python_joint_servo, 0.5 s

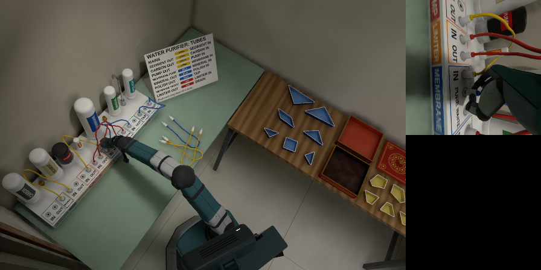R joints -19 40 80 15 -47, 741 213 63, 40 -33 -85, 58 81 -4, 2, tips 16 35 106, 18 58 109, 6 45 63. Torso joints 480. Base. Camera -12 351 1580, 32 -34 -89, -56 -82 11
arm.servo_j([-0.323, 0.700, 1.395, 0.263, -0.827])
arm.gripper.move(0.002)
arm.move_thumb(0.016, 0.035, 0.106)
arm.move_index(0.018, 0.058, 0.109)
arm.move_middle(0.006, 0.045, 0.063)
torso.move(0.480)
base.move(0.000, 0.000, 0.000)

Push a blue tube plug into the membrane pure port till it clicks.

arm.servo_j([-0.319, 0.710, 1.385, 0.288, -0.828])
arm.gripper.move(0.000)
arm.move_thumb(0.020, 0.050, 0.098)
arm.move_index(0.022, 0.041, 0.097)
